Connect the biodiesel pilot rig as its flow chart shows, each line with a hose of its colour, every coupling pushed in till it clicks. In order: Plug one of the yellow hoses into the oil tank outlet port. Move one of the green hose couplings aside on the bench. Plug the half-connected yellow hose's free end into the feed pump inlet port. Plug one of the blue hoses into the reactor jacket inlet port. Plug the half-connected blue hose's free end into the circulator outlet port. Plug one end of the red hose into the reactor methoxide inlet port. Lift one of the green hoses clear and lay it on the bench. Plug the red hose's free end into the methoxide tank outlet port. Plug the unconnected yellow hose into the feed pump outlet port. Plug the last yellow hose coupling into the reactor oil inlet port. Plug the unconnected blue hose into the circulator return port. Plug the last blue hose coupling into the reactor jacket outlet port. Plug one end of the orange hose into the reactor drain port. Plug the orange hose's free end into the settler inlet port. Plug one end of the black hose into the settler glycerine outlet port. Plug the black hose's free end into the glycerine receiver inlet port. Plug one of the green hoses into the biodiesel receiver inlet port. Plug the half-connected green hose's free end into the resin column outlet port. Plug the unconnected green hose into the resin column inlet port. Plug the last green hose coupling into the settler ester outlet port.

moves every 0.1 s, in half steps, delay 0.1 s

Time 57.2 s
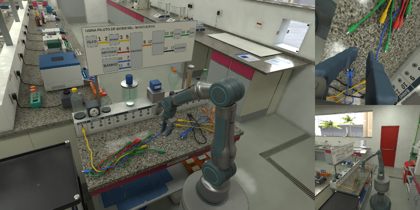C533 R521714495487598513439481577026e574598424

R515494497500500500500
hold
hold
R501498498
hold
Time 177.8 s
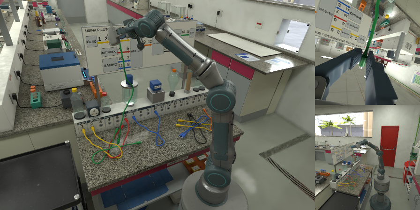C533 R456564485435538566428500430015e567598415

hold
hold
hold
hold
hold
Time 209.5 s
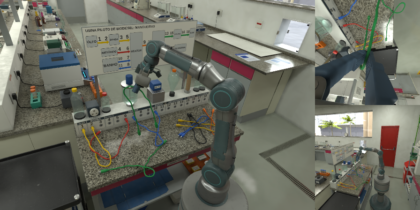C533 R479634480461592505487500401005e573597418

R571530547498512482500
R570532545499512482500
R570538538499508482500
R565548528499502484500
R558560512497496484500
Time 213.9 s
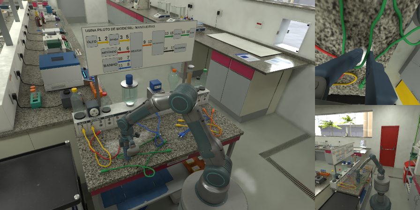C533 R466735455500599489540490409024e534612432

R504492495
hold
hold
hold
R501480498
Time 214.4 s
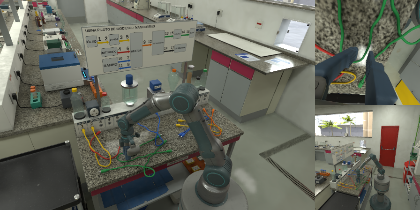C533 R467734454500599489540490409026e535611431

R500460500
R492446503501506503500
R481444507501516503500
R464452512501530503500
R450462519503540503500
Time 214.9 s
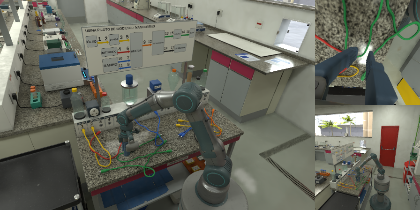C533 R465725455498599489536491407026e538609430

R433468524505552504500
R424466527507560504500
R419466529507564505500
R423466528508562504500
R430468527506556503500
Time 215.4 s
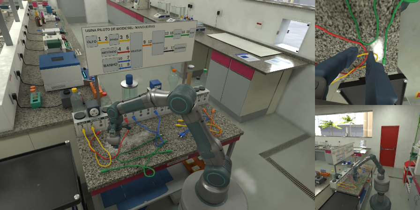C533 R447716461492600496490495401026e532613431

R439472523507548503500
R452478519505540503500
R461482516505532502500
R472486511504524503500
R481490506504516503500
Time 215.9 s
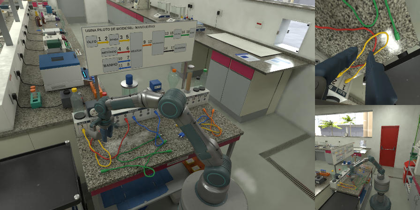C533 R432710468492600504451500413026e523619432

R492492502501508502500
hold
hold
hold
R498516489495500503492
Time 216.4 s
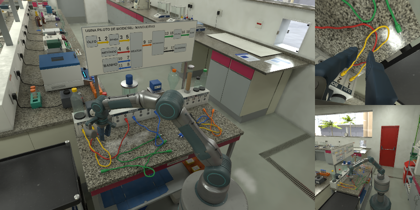C533 R429709469491599506444500417026e521621433

R493538478487502506500
R488564464478502507500
R484578458473500511500
R487584463476500511500
R492578474484500508500
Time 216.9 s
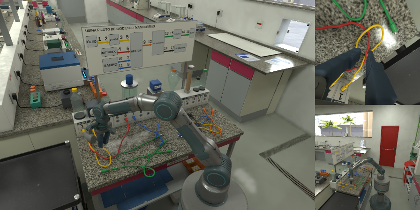C533 R427719463487599495444489418018e518624435

R497566485491500504500
R500552493
R503540498
R504528499
R503514501
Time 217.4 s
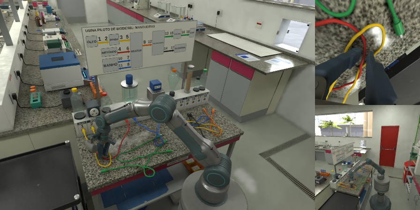C533 R424738459483597485444478420018e513630437

hold
hold
hold
R503496501497500502482
R504498502494500506500
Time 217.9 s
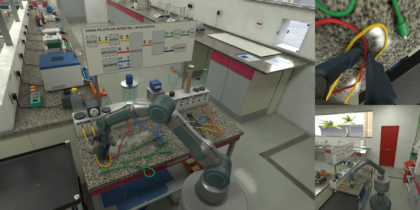C533 R425740459483597485444478420018e512631438

hold
hold
hold
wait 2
R504478499502500499500
R504458499505502497500
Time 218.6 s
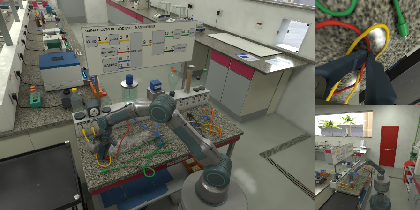C533 R425740460481596482445474420004e513630439

R504438499507502496500
R504434499506500494500
R504430499507500496500
R504430499508502494500
R507428503508504494500
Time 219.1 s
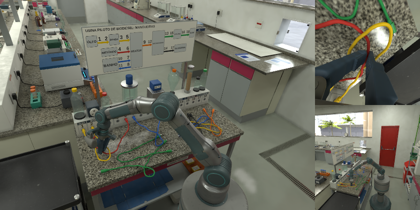C533 R425727460484598487444480420004e517626436

R509430506507504495500
R511430509505504497500
R515432511505504497500
R519430516506506495500
R521430519506508495500
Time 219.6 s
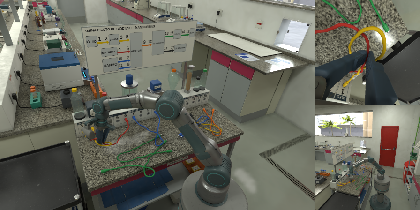C533 R428709462488599493440487421004e521621433

R522426523505508496500
R524424524505508496500
R527424527505510496500
R528430524505510496500
R519454516505506496500
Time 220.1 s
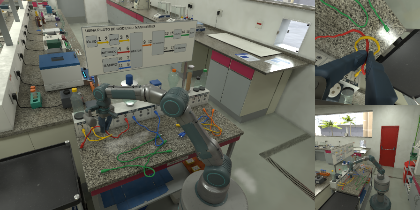C533 R433691468491600498434493425004e526617433

hold
hold
hold
hold
R516468512503506500500
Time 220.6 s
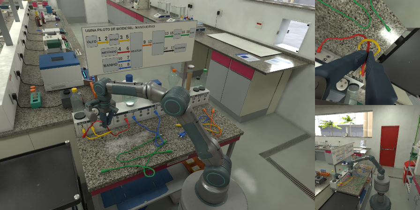C533 R435686470493600501432495427004e527616433

R530442527506510500500
R540428537506512500500
R541434536506514500500
R536444535506514500500
R534452531506512500500
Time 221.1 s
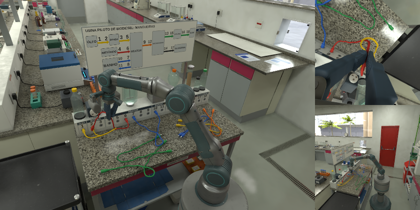C533 R441674476493600505426498433004e532613433

R527466524504508498500
R520474514503506500500
R511484506503504500500
hold
R504496498
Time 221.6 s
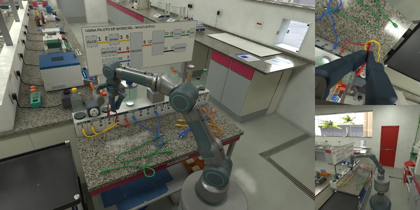C533 R447666482493599508421500438004e535612434

hold
hold
hold
hold
hold
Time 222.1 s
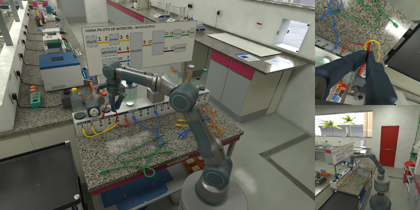C533 R447666482493599509421500438004e535612434

R511516499498502499500
R518540499498506499500
R524562501497510498500
R526574499497510498500
R527580497496510499500
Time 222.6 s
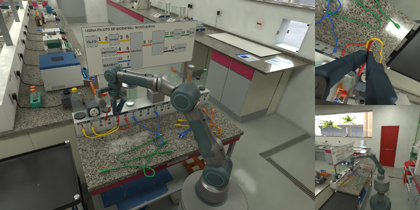C533 R449674482495600507419500441004e537611434

R526580491496510499500
R526578484496510499500
R522580476497508501500
R520578468498506503500
R518578462497504505500
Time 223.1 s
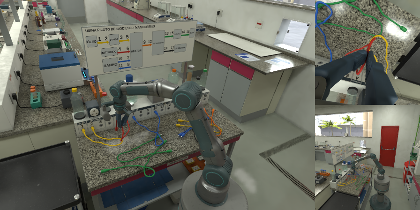C533 R455696480496600504414499449004e539610433

R518580457497504505500
R518582457497504505500
R519580455498506508500
R517578457498506508500
R517570461497504505500
